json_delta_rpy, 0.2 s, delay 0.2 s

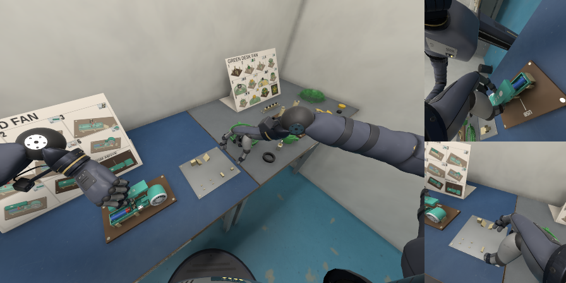R 441 -81 122, -24 40 -89, 84 54 2, 62, tips 15 8 124, 24 85 125, 6 85 125, -10 40 66, -21 39 59. L 324 245 92, 28 -35 -89, 80 59 1, 16, tips 18 -25 124, 17 -68 125, 7 -45 63, -10 -43 56, -22 -42 51. Base. Camera 131 -3 503, 70 -3 -72, -4 -100 0

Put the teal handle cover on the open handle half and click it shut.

{"left": {"position": {"x": -1.5, "y": 0.0, "z": -5.4}, "rotation": {"roll": 0.1, "pitch": 0.1, "yaw": -0.5}, "grip": 0.01}}
